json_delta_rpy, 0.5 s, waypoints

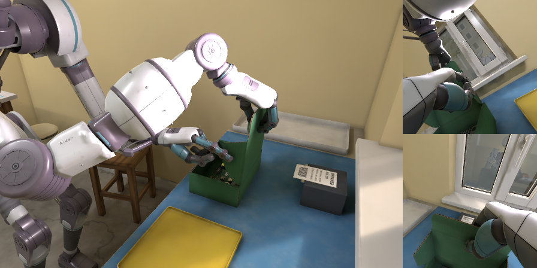R 855 190 225, 1 38 -93, 100 0 1, 0, tips 22 49 153, 29 66 154, 6 66 153. L 753 96 106, 71 10 -70, -70 -9 -71, 0, tips 45 -96 117, 41 -134 150, 7 -50 80. Base. Camera 1018 -507 554, -39 80 -46, 90 44 1

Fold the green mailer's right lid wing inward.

{"right": {"position": {"x": 1.1, "y": 0.0, "z": -7.9}, "rotation": {"roll": -0.4, "pitch": 0.3, "yaw": 0.0}, "thumb": {"thumb_x": 1.0, "thumb_y": 22.0, "thumb_z": -9.0}, "index": {"index_x": 0.0, "index_y": -16.9, "index_z": -8.0}, "middle": {"middle_x": 1.1, "middle_y": -5.7, "middle_z": -2.3}}, "left": {"position": {"x": 25.0, "y": 51.3, "z": -20.0}, "rotation": {"roll": 0.4, "pitch": -4.0, "yaw": -1.6}, "thumb": {"thumb_x": 0.6, "thumb_y": -0.8, "thumb_z": -0.1}, "index": {"index_x": -2.8, "index_y": 0.4, "index_z": 0.0}, "middle": {"middle_x": 0.0, "middle_y": 0.0, "middle_z": -0.1}}, "base": {"forward": 0.5, "left": -0.4, "turn_left": 0.0}}
